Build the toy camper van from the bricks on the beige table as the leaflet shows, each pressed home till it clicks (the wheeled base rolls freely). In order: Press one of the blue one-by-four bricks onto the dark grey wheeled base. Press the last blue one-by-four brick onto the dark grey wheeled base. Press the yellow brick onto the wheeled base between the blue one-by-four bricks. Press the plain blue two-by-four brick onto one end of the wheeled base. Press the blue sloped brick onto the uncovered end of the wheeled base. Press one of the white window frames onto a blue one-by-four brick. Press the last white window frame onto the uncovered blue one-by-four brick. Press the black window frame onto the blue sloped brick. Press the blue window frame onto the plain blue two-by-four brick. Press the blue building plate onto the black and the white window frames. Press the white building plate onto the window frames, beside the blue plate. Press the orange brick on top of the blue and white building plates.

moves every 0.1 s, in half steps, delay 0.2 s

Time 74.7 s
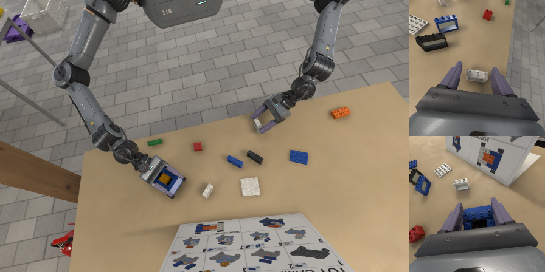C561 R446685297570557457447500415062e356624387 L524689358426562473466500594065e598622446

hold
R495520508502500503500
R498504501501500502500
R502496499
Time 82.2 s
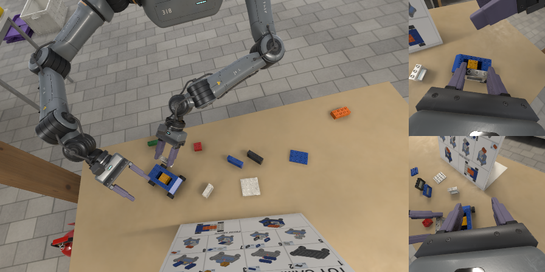C561 R425657288563565458445500417065e349607385 L436670315457561433416500554046e535633398

L490508483502500499500
L480516467
L481518472
L490518483499500498500
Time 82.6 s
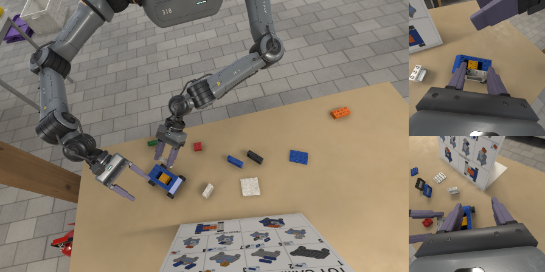C561 R425657288563565458445500417065e349607385 L435670314458562434416500554046e533633398

L497516495
L500512500
L500508500
L500506500
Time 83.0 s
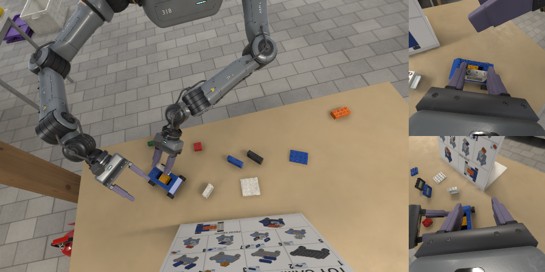C561 R425657288563565458445500417065e349607385 L432674309458562434416501554046e528631397

L500504500
L500504500
L500504500
L501504502
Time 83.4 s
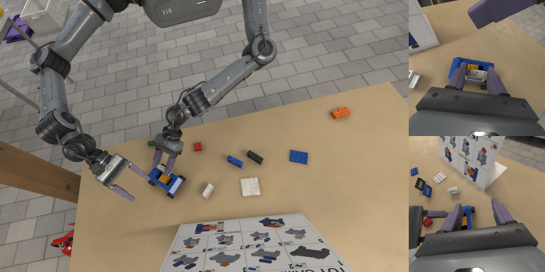C561 R425657288563565458445500417065e349607385 L432675309458562434416501554046e528632397

L501508502502500499500
L502514503
L502518503503500498500
L505522504
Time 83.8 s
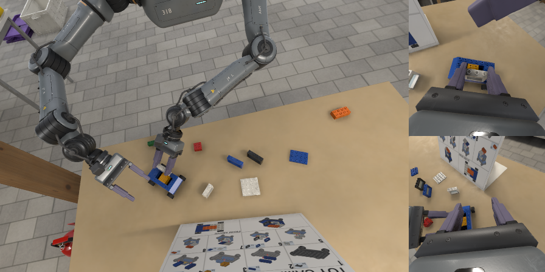C561 R425657288563565458445500417065e349607385 L432676309458562434416501554046e528632397

hold
hold
L503518505
hold
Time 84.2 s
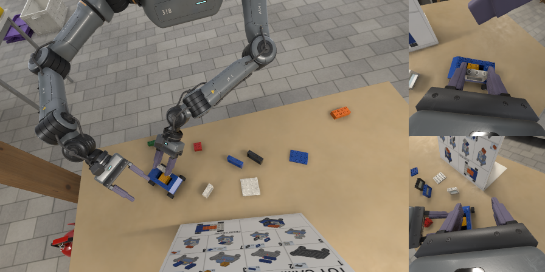C561 R425657288563565458445500417065e349607385 L432677309458562434416500554046e528632397

hold
hold
L504510502502500499500
L502502499500500500513
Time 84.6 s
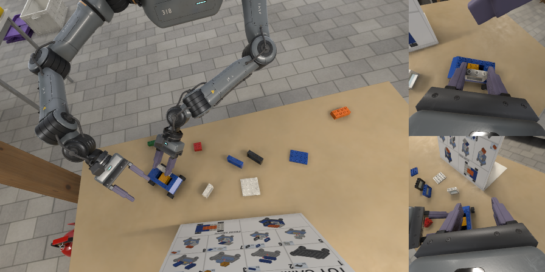C561 R425657288563565458445500417065e349607385 L432677309458562434416500554046e528632397

L500500500
hold
hold
hold
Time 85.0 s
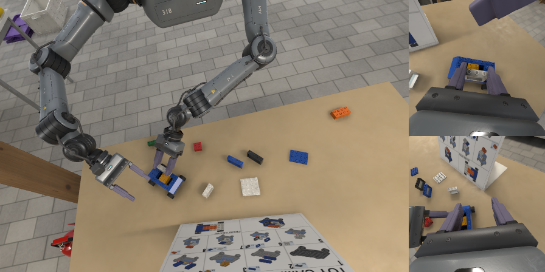C561 R425657288563565458445500416065e349607385 L432677309458562434416500554046e528632397

hold
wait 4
L500498500
L502482499500498500500
L507460500500496500500
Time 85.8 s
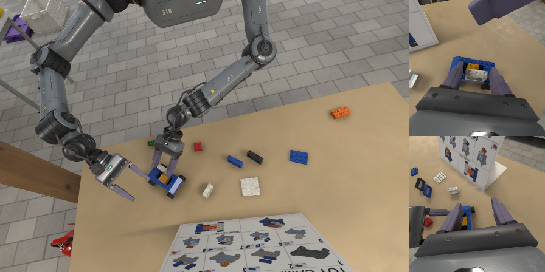C561 R425657288563565458445500417065e349607385 L432677309458562434416500554059e527632397

L522444501500486500500
R503498501 L540436504498474501495e518502503
R512492504 L562438510497468499500e528510509
R526488508 L578446514499466498489
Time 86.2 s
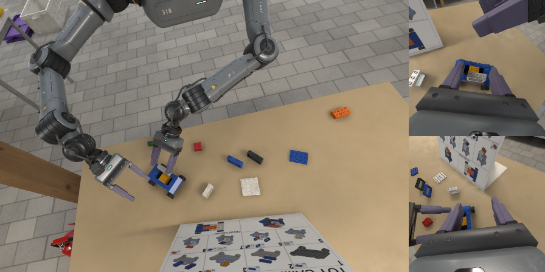C561 R425657288563565458445500416065e349607385 L435669309461562432413500549059e529631396

R549498512 L590454514500466500500
R568514515 L596462512500464500494
R579532518 L601470516499464498500
R580540520 L600476519499464498494
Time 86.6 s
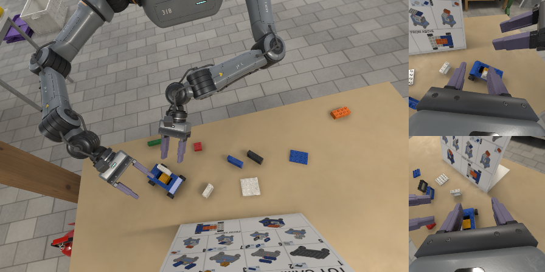C561 R429655289563565458445500417065e350608384 L448658312477561424404501529048e537633399

R580546520 L600484519497464499500
R579546515 L602488518497464499497
R578550514 L603490520500464500500
R573552512 L603492520500464500500
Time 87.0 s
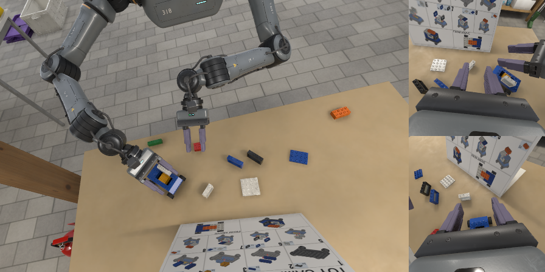C561 R448664294563565458445500416065e357613381 L473651316501560420400501499036e544639404

R561548508 L603498520499464498500
R548538502 L602500523499464498500
R531530498 L602502523500464500500
R517520497 L601506521500464500500e540506527
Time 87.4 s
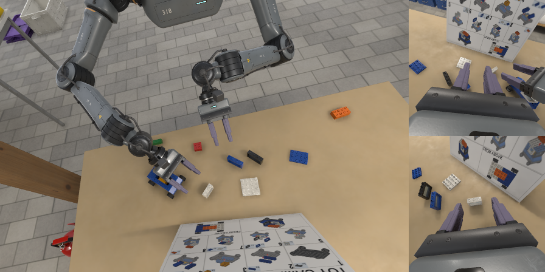C561 R464675296563565458445500416065e367620378 L495649320523559423404501473033e549645411

R506510499 L599510522497464499500e546498526
L601514524497466499500e542498526
R500500500 L598520523499466498500e539498526
L593526523499466498500
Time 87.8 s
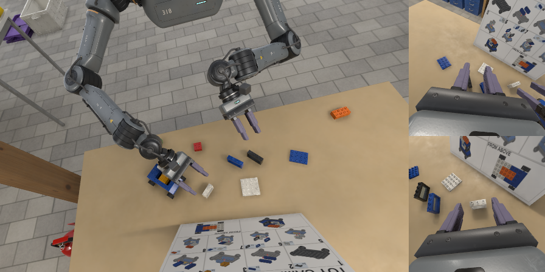C561 R469679296563565458445500416065e372622377 L518650325543558431415501448033e557646418

L577530519500470500500
L558534514500476500500
L533532508500482500500
L515524505499488498500
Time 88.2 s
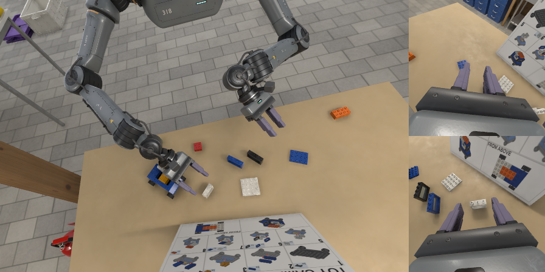C561 R469680296563565458445500416065e372622377 L538655330559558443430500428033e565646423

L505512501
hold
hold
R509500495
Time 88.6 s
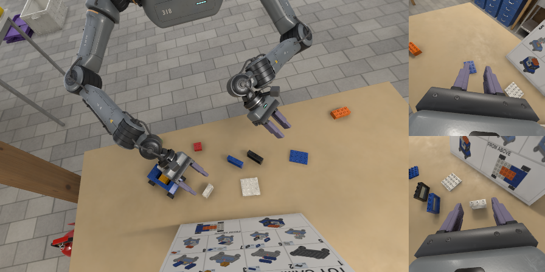C561 R469679296563565458445500417065e372622377 L543660332564557449438500422033e567645424

R515504491
R526524485 L500500500
R528546481
R522544489
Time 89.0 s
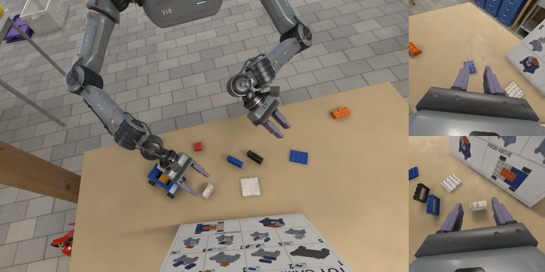C561 R470680295563565458445500417065e374623376 L543660332564557449438500422033e567645424

R510528494
R502516496
R501510497
hold
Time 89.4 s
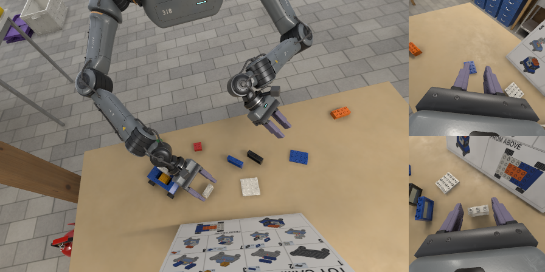C561 R475687292563565459445500416065e382625375 L543660332564557449437500422033e567645424

hold
hold
hold
R500500500501500502460
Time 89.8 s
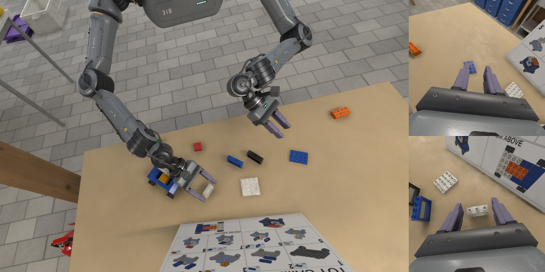C561 R475689292563565458445500416065e382626375 L543660332564557449437500422033e567645424

R500500500501500502460
R500500500500500500460
hold
R500500500500500500460
R500500500500500500490
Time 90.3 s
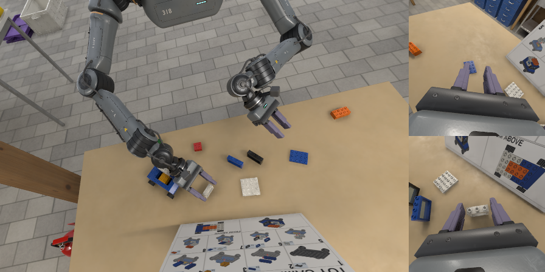C561 R475689292563566459445500416051e382626375 L543660332564557449437500422033e567645424

R500496500500500500490
R500480500500500500490
R500460500
R499438498500504500500
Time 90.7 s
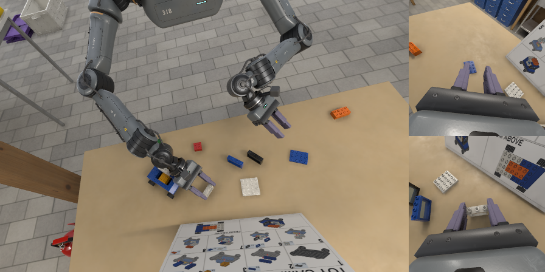C561 R475689292563566459445500416047e382626375 L543660332564557449437500422033e567645424

R496426498500512500500
R495426499500522500500
R492434498500530500500
R490438499500534500500
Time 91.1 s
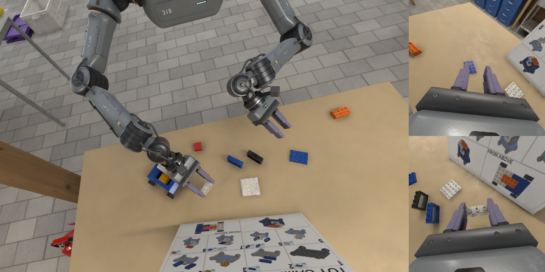C561 R475677292561566456441500419047e379621374 L543660332564557449437500422033e567645424

R485440502500536500500
R480440505500536500500
R476442507500536500500
R471446510500536500500
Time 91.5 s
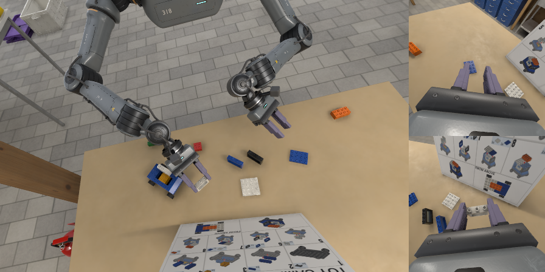C561 R472662292548566442423500436047e375618374 L543660332564557449437500422033e567645424

R464450514500536500500
R456458520500536500500
R448468522501536502500
R443482525501536502500
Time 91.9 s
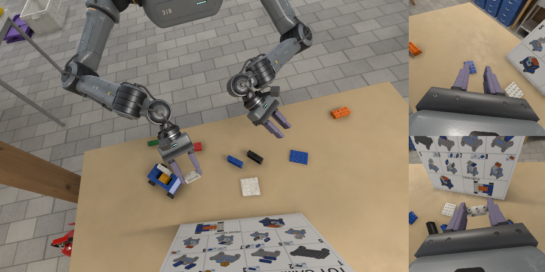C561 R466650294531565431408500460047e375616373 L543660332564557449437500422033e567645424

R443494525501536502500
R445508521501532502500e510500497
R450514518501530502500e502468487
R451522515501530502500e498420478
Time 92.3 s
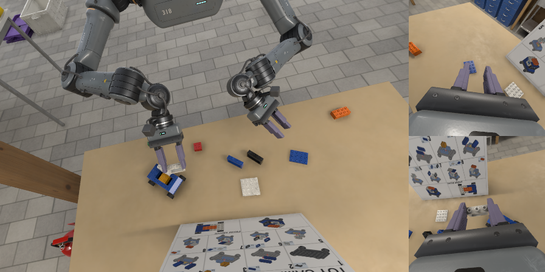C561 R453645300511565425401500486047e376616373 L543660332564557449437500422033e567645424

R452532513503532501500e507386473
R448540510502534499500e519384477
R448544506502536499500e535404481
R451550504503538501500e555436486
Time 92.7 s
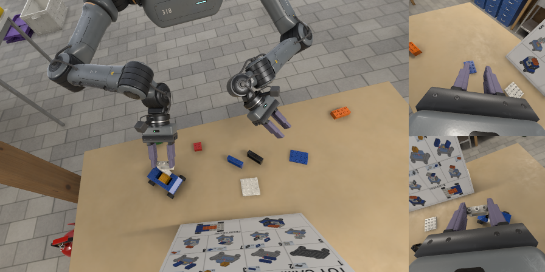C561 R443650303493565424400500509047e376601369 L543660332564557449437500422033e567645424

R457554498503538501500e562464486
R466552495500534500500e561482489
R475542494500528500500e553494491
R483534494500522500500e545500494
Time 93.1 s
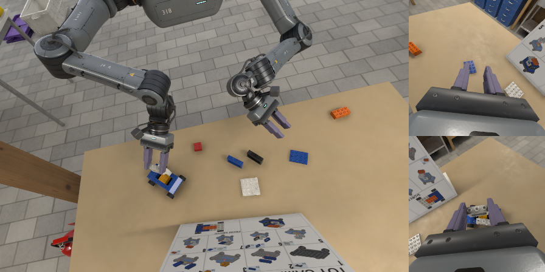C561 R433659304475565429406500533047e386586365 L543660332564557449437500422033e567645424

R490524495500516500500e532500499
R495514496500508500500e522496498
R498508497500504500500e513496499
R499504498500502500500e509496499
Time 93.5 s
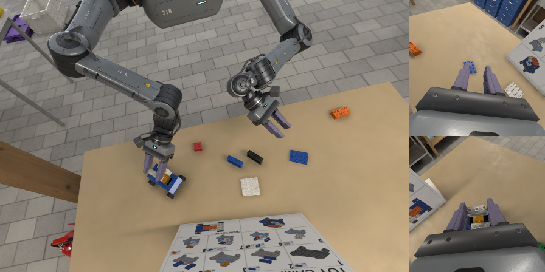C561 R428668302461565435415500552047e396585364 L543660332564557449437500422033e567645424

Re504496500
hold
hold
hold
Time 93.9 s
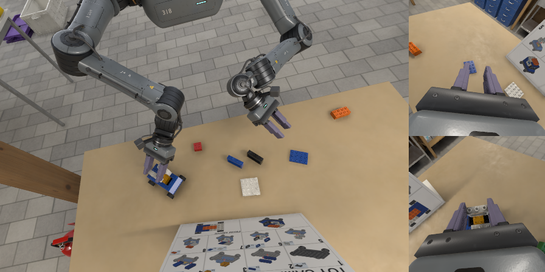C561 R427669302459565436416500554047e398584364 L543660332564557449437500422033e567645424

hold
R496508493e506498499
R490518487e512490500
R490520487
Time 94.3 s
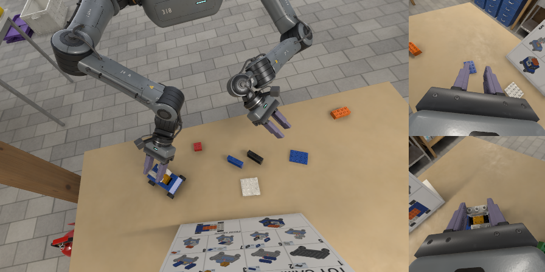C561 R427669302459565436416500554047e398584364 L543660332564557449437500422033e567644424

R496518493
R499516498
R500512500
R500508500
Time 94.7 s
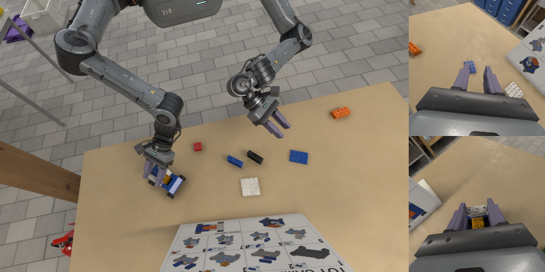C561 R426673299459565436416500554047e400584364 L543660332564557449437500422033e567645424

R500506500
R500504500
R500504500
R500504500
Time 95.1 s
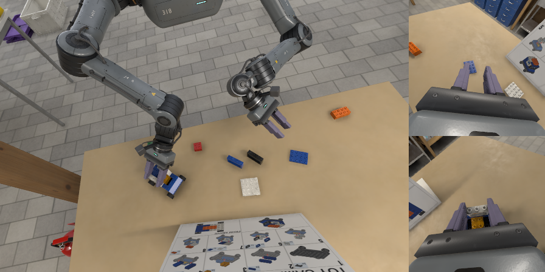C561 R426675299459565436416500554047e400585364 L543660332564557449437500422033e567645424

R500504500
R498508501
R498512501502500499500
R498516504
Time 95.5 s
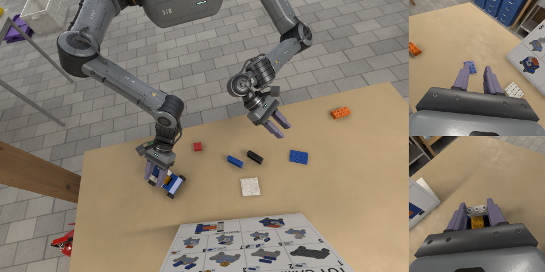C561 R426676299459565436416500554047e400585364 L543660332564557449437500422033e567645424

R498516504
R498516504502500499500
hold
hold
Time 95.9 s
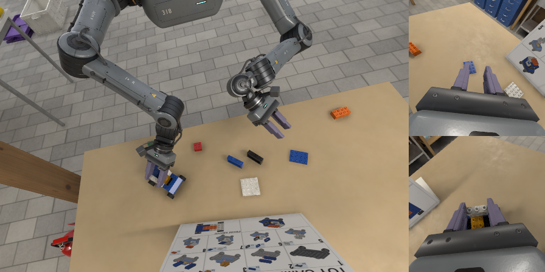C561 R426677299459565436416500554047e400586364 L543660331564557449437500422033e567645424

R499508503
R500502500500500500513
R500500500
hold
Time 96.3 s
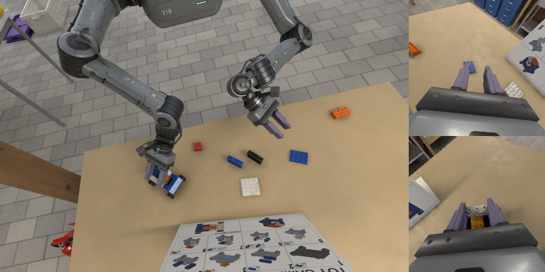C561 R426677299460566436416500554047e400586364 L543660332564557449437500422033e567645424

hold
hold
hold
hold
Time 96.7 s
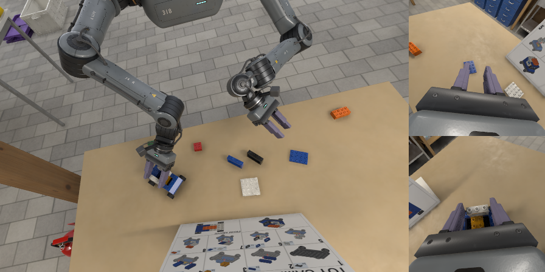C561 R426677299460565436416500554060e400586364 L543660332564557449437500422033e567645424

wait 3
R500496500 L497500499
R500480500 L485500498
R498460501500498500500 L466504495
R489444504498488501500 L446520492
R477438512498476501508 L432536492501500502500
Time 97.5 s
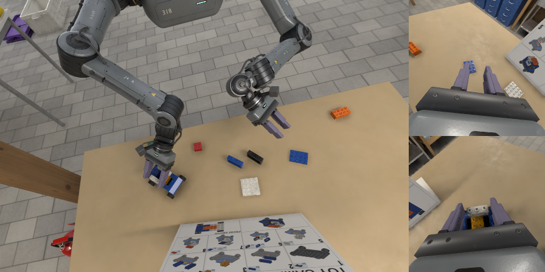C561 R426675299460565436416500554060e400585364 L542660332564557449437500422033e566645423

R459448525498470501500 L424546490
R448460534496466500516 L422552491
R445474540496462500500e356482551 L434548491
R444484543497462499508e338512572 L451542492
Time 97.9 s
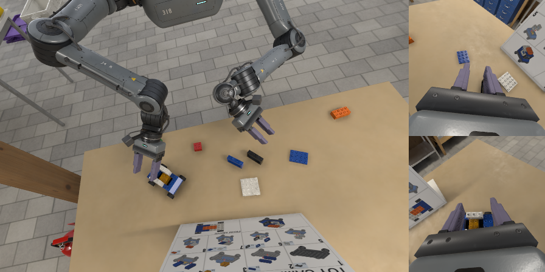C561 R421662302470564430408500540060e385574367 L528667329564558449437500422033e558645417

R441492542497464499500e333532595 L470532492
R440496540496464500500e344538617 L485524495
R440500543496464500500e359546638 L493512497
R443506546496464498500e378564650
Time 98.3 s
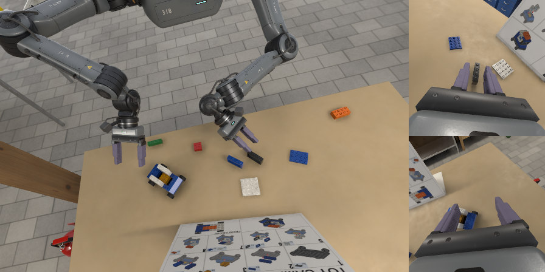C561 R408658311490562422401501513080e351575382 L517676327564557449438500422033e551644411

R442510544495462499500e405566657
R441516542493462500500e435556649
R449520535495466499500
R460522526496472500500
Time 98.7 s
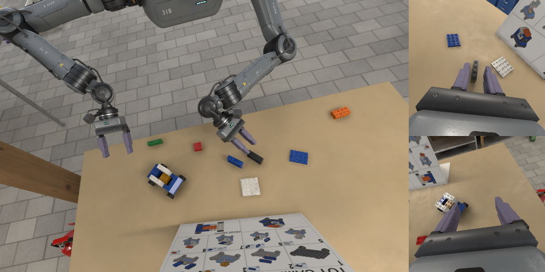C561 R396659321512560421401501485080e325587414 L516678327564558449437500422033e550644411

R475522517498482501500e490508538
R486520508498488501500e496500512
Re499498503
R498504501
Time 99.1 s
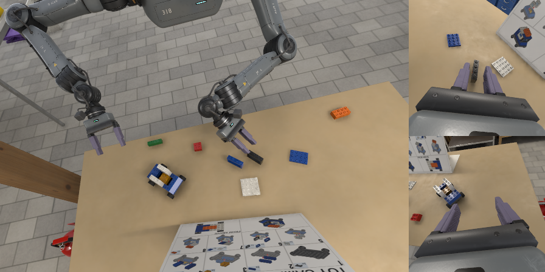C561 R387663328528558423406500466080e319593432 L516678327564558449437500422033e550643411

hold
hold
L507500496
L514504489
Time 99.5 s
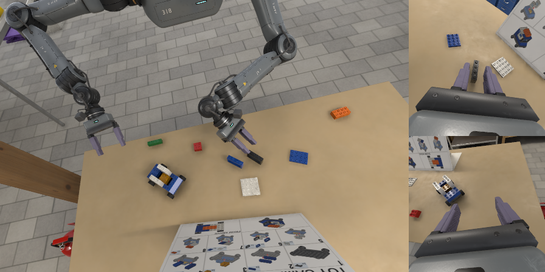C561 R386665328530557424407500463080e319593433 L516678327564558449437500422033e550644411

L522526482
L524546478500502500500
L519542484
L512528493500502500500
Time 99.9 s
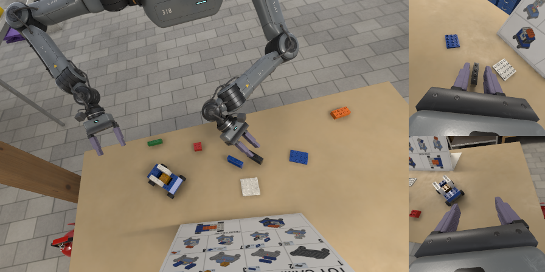C561 R386665328530557424407500463080e319593433 L520682324564558449437500422033e551642410

L505516497
L502510499
hold
L498502501
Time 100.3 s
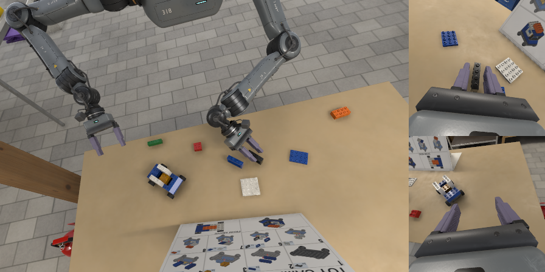C561 R386665328530557424407500463080e319593433 L522687322563557448436501423033e552641409

hold
hold
L500500500500500500466
hold
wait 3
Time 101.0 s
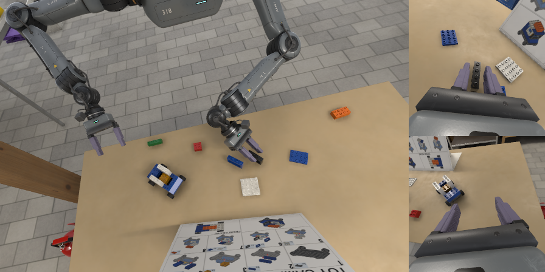C561 R386665328530557424407500463080e319593433 L522688323563557448436501423033e552641409

hold
L500496500
L497480499500504500500
L493462497500510500500
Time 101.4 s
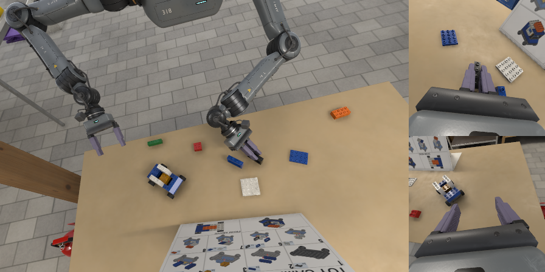C561 R386665328530557424407500463080e319593433 L522688323563557448436501423014e552641409

L483452494500518500500
L468448489500528500500
R500500500 L454450486500534500500
L443452483500536500500
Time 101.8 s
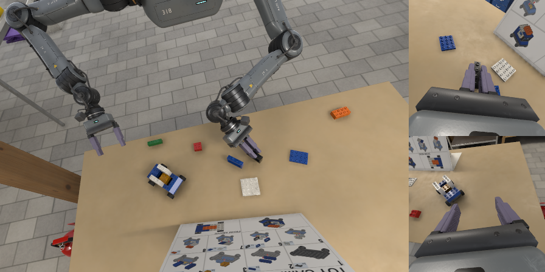C561 R386665328530557424407500463080e319593433 L520681322559558443431500428014e554640410

L433460482500536500500
L429468482500538500500
L426474481500538500500
L426478481500538500500
